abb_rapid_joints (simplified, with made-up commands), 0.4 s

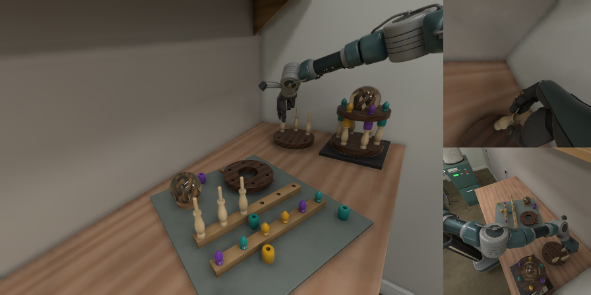R joints 81 53 -105 48 -120 54 -108, 646 -567 98, -2 -6 -100, 53 -85 4, 19, tips 15 29 124, 24 63 125, 6 63 125, -10 42 58, -22 41 52. Torso joints 793. Base. Camera 300 300 421, 57 -70 -44, -80 -60 -9
MoveAbsJ [81.5,52.6,-104.5,48.4,-120.3,53.9,-108.3], v10, fine, tool0;
g_MoveTo 19.3;
Set_thumb [14.5,28.7,124.1];
Set_index [23.5,62.8,124.9];
Set_middle [5.7,63.0,124.6];
Set_ring [-9.8,41.9,57.6];
Set_little [-21.9,41.0,52.3];
Set_torso [793.2];
Set_base [0.0,0.0,0.0];

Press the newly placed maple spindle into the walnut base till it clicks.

MoveAbsJ [83.4,54.9,-102.9,50.6,-117.9,54.7,-110.3], v60, fine, tool0;
g_MoveTo 26.8;
Set_thumb [14.6,25.8,124.1];
Set_index [23.5,67.6,125.6];
Set_middle [5.7,67.7,125.3];
Set_ring [-9.8,41.0,64.1];
Set_little [-21.7,40.2,57.7];
Set_base [-0.1,0.0,0.0];
